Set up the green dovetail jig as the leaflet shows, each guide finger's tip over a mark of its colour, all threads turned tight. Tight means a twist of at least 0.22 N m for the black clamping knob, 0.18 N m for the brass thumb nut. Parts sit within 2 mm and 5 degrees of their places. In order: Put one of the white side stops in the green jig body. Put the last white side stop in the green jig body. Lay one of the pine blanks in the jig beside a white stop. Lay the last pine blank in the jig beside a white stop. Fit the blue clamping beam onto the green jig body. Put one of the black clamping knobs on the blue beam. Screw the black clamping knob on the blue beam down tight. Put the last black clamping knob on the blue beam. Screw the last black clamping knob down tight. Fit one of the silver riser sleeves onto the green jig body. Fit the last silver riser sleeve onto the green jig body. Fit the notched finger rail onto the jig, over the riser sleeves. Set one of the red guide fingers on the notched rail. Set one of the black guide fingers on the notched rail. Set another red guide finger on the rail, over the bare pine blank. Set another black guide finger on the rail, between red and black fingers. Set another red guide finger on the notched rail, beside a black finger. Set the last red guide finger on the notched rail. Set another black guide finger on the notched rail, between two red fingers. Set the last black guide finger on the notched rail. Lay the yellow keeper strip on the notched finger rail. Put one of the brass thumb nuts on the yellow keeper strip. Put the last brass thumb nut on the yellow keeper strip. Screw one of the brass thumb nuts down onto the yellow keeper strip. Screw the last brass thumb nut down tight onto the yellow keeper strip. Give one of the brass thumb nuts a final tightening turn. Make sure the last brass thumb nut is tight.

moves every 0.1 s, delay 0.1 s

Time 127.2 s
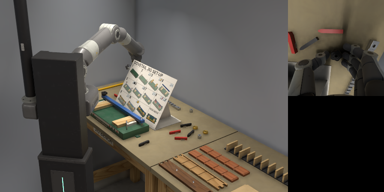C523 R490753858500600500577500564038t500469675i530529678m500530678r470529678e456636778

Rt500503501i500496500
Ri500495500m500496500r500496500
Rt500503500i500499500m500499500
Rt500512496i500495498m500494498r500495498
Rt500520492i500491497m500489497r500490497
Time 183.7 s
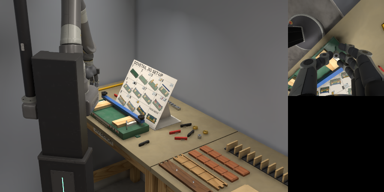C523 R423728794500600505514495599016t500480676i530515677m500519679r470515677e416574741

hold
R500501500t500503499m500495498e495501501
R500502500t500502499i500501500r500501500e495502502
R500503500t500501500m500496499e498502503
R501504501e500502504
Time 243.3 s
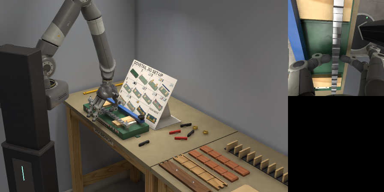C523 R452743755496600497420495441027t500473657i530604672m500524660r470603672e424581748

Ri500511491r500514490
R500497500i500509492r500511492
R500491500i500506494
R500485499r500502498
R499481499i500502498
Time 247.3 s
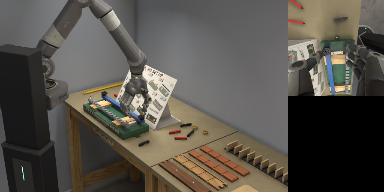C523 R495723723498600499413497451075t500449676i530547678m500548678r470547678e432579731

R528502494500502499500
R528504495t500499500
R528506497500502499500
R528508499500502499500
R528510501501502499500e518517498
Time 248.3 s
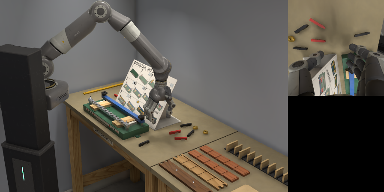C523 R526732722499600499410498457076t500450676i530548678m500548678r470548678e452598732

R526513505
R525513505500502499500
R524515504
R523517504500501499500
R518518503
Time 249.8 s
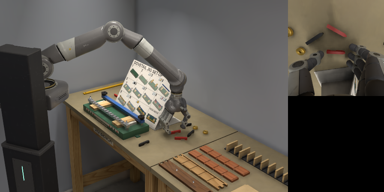C523 R545750725500600499408500461076t500450676i530548678m500548678r470548678e466623733

R500507500
R500505500
R500503500
hold
hold
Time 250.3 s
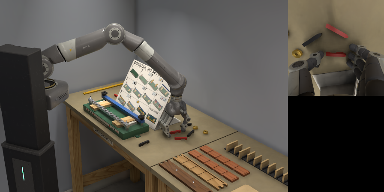C523 R546753726500600499408499461076t500450676i530548678m500548678r470548678e467625733

Rt500505500i500495500m500495500r500495500
R499501500501501499500
Rt500505500i500495500m500495500
Rt500505500i500495500m500495500r500495500
Rt500505499i500497500m500498500r500498500
Rt500515497i500492499m500492499r500492499
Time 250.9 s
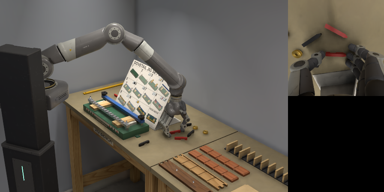C523 R545753725500600500407500462066t500454676i530545678m500543678r470544678e467624733

Rt500520495i500489498m500489498r500489498
Rt500516497i500491499r500492499
R500500500t500511499i500495500m500488499r500495500
R499497500t500505500i500500501m500488500r500500501
R500493500t500503500i500502501m500489500r500502501
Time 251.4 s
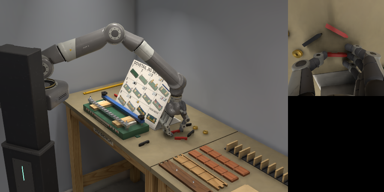C523 R545753726500600500407500462061t500462675i530534677m500546678r470534677e467624733

R500491501t500501500i500503501m500490499r500503501
R500491500t500501500i500503500m500492499r500503500
R500491500t500501500i500503500r500503500e498494497
R500492500t500501500e498494497
R499494500t500501500i500502500m500494499r500502500
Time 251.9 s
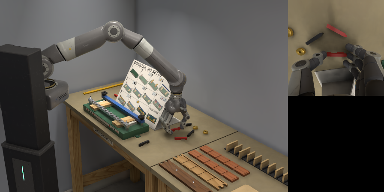C523 R546749726501600500407501462062t500459676i530537678m500544679r470537678e465621732

R499497500
R500499500
hold
Rt500501499i500501500r500501500
hold
R496495500500499500500t500502500m500496500
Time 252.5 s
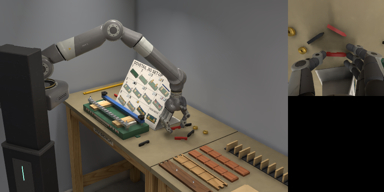C523 R545747726500600500407501462063t500457676i530539678m500543678r470539678e465620732

R489485499m500496500
R479476497500498500500t500504499i500499500m500495499r500499500
R468472496500497500500m500495499
R461471496499497501500t500504499
R458470495499497501500t500503500
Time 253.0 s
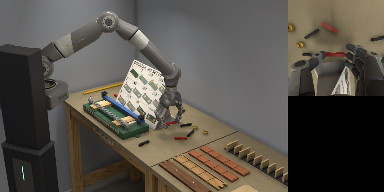C523 R537738724501600500409501459062t500457676i530539678m500543678r470539678e458608732

R456473496500496501500m500496500r500501500e470460495
R454478497500496501500t500502500i500501500e469464494
R452485500499496501500e469469497
R449491504499496501500
R448496507500496501500
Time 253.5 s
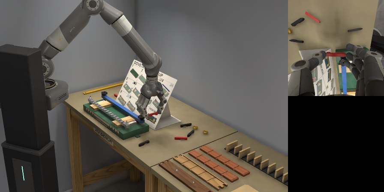C523 R512725723501600500412501453063t500457676i530539678m500543678r470539678e441586731

R449500509500496501500
R450502512499495502500
R451503515499495502500
R454504517500496501500
R457504517500497501500
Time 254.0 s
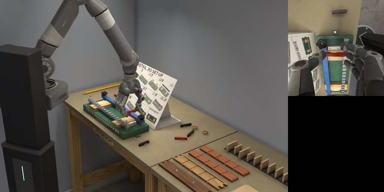C523 R483725728500600499416500445063t500457676i530540678m500543678r470539678e425575731

R464506515500497501500e486493501
R472509512500497500500e493497501
R481511508e500501503
R489511505500499501500
R495511502
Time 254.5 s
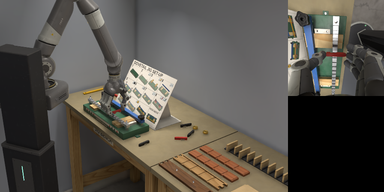C523 R465729735501600499419500441063t500457676i530540678m500543678r470539678e419572733

R498510500
R500507499
hold
hold
hold
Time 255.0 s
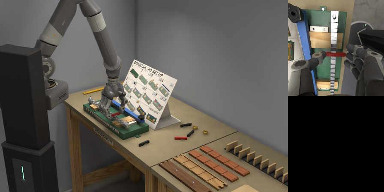C523 R464733736500600499419499441063t500457676i530540678m500543678r470539678e422574734

R500501501
R500503500499500501500
R500503500
R500504500500500500500
R500505500
R500507500
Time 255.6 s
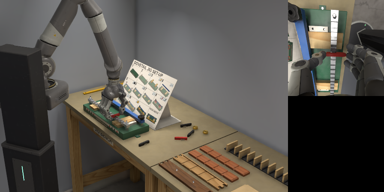C523 R463735736499600498419498441063t500457676i530540678m500543678r470539678e424575735

R500508500
R500507500
hold
hold
hold
Rm500497500
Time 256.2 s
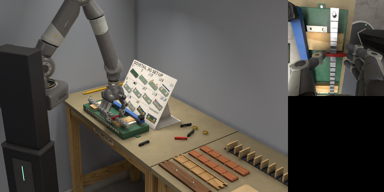C523 R464738736499600498420499441063t500457676i530540678m500543678r470539678e427577736

Rt500501500m500499500
Rt500499500i500501500m500501500r500501500
Rt500497500i500503500m500502500r500503500
Rt500496500i500504500m500503500r500504500
Rt500495500i500505500m500504500r500505500
Rt500494500i500507500m500504500r500507500
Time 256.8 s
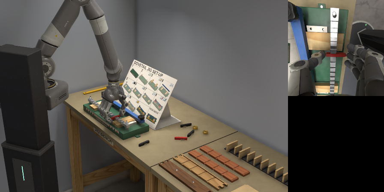C523 R464738736499600499420499441068t500454676i530542678m500546679r470542678e427577736

hold
hold
Rt500499500
R500499500
R501491499
R503483496
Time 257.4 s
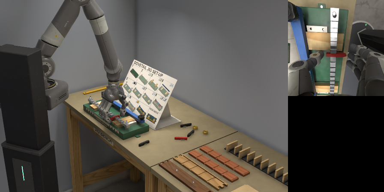C523 R464738736499600499420499441076t500450676i530548678m500549679r470548678e427577736

R512480486
R523483477500499500500
R531489469500498500500
R535493464500498500500
R536497463501498500500e520508479
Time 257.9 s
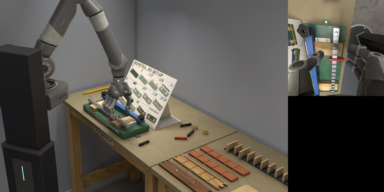C523 R473729727500600499421499439076t500450676i530548678m500549679r470548678e424574730

R536501463e523510479
R535507463500499499500e526514482
R534514465500498499500e529519483
R530521469e531523483
R527525472500499499500e530524483
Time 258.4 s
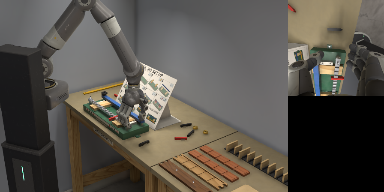C523 R493731706499600500423499437076t500450676i530548678m500549679r470548678e438581720

R522525477500499499500
R516523483500499499500
R510520490
R505515496
R501508499
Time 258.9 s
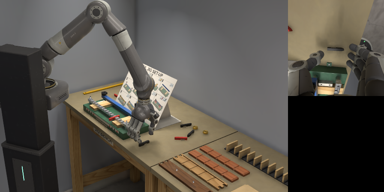C523 R504745695499600500424500435076t500450676i530548678m500549679r470548678e452594712

hold
hold
hold
R500506501
R499512502
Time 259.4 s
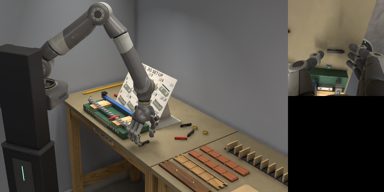C523 R504747695500600500424500435076t500450676i530548678m500549679r470548678e453595712

R499513501
R500510500
R500507500
R500505501
hold
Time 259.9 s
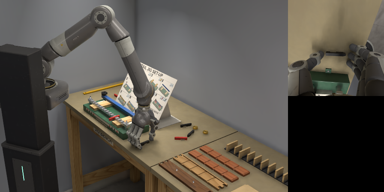C523 R504752695500600500424500435076t500450676i530548678m500549679r470548678e456599712

R499502500
hold
hold
Rt500504500i500496501m500496500r500496501
Rt500505500i500495500m500495500r500495500
Rt500505500i500495500r500495500
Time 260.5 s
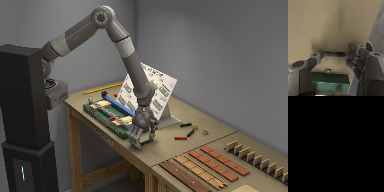C523 R504753695500600500424500435074t500451676i530547678m500548678r470547678e456599712

Rt500505500i500495500m500495500r500495500
Ri500496500m500495500
hold
Rt500504499m500498500r500498500
Rt500511498i500495499m500495499r500494499
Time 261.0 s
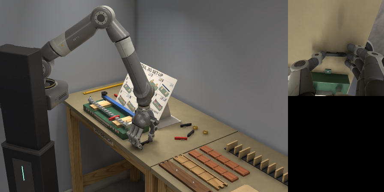C523 R504753695500600500424500435065t500456676i530541678m500544678r470542678e456599712

R500501501t500515497i500492499m500492499r500492499
R500498501t500511498i500495499r500494499
R500495500t500507499i500497500r500497500
R500492500t500503500i500500501m500492499r500500501
R500491500t500501501i500501501m500493500r500501501
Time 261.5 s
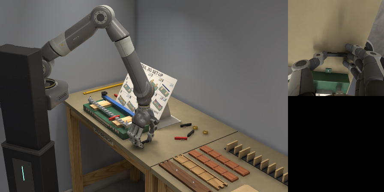C523 R504752695500600500424500435061t500461675i530535677m500546678r470534677e455598712

R500490500t500501500i500502500r500502500
R500491499t500501500i500502500m500494500r500502500
R500493499t500501500m500495500r500502500
R500496500t500501500
R500498501t500501500i500501500m500496499
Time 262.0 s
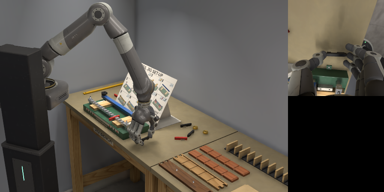C523 R504747695500600500424500435063t500459676i530537678m500545679r470537678e453595713

Rr500501500
Ri500501500
Rt500501500m500497500
R499498500
R496488503
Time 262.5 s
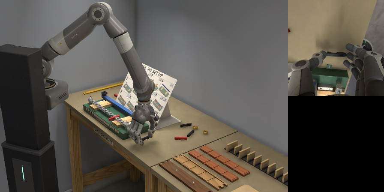C523 R504747695500600500424500435063t500458676i530538678m500544678r470538678e453595713

R491477508e483482504
R486468514500501500500e475475508
R481463519r500501500e469472513
R476464523500501501500e465471515
R472469527499502501500e464474515
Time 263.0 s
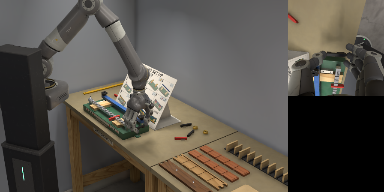C523 R497731702501600500423501436063t500458676i530538678m500544678r470538678e442584716

R467480532
R464492534500502501500
R466501533500502501500
R470506530
R475509524500501501500
